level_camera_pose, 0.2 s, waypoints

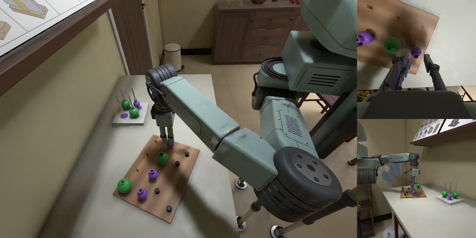R -56 492 387, 0 100 0, 11 0 99, 36. Base. Camera 583, -3 72 69, 100 4 0
R486623347500600500511500599036 B500500500

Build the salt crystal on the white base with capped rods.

R486625347500600500511500599042
